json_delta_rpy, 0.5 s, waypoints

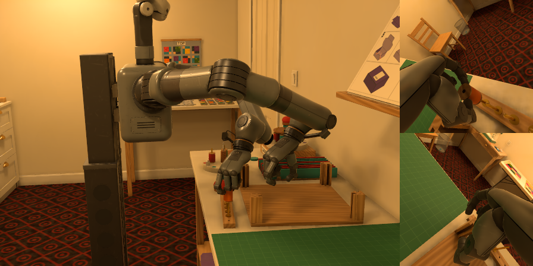R 433 -327 140, 0 -1 -100, -94 -34 1, 29, tips 17 15 108, 27 77 109, 6 44 74, -13 40 66. L 292 -265 94, 1 0 -100, 65 76 1, 13, tips 17 -25 108, 26 -65 109, 6 -44 64, -13 -42 57. Base. Camera 72 -1464 560, 11 97 -22, 99 -12 -2

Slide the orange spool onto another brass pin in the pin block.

{"right": {"position": {"x": 0.0, "y": -0.1, "z": 0.0}, "grip": 0.31, "thumb": {"thumb_x": -0.1, "thumb_y": 0.0, "thumb_z": -0.1}, "index": {"index_x": 0.3, "index_y": 0.0, "index_z": 0.0}, "middle": {"middle_x": 0.0, "middle_y": 0.1, "middle_z": -0.2}, "ring": {"ring_x": -0.1, "ring_y": 0.0, "ring_z": 0.1}}, "left": {"position": {"x": -0.6, "y": -1.0, "z": -47.7}, "rotation": {"roll": -0.1, "pitch": -0.1, "yaw": 0.0}, "grip": 0.00, "thumb": {"thumb_x": 1.0, "thumb_y": -4.8, "thumb_z": -1.6}, "index": {"index_x": -1.0, "index_y": 6.9, "index_z": -2.8}, "middle": {"middle_x": 0.0, "middle_y": 0.0, "middle_z": -0.1}, "ring": {"ring_x": 0.2, "ring_y": 0.8, "ring_z": 0.4}}}
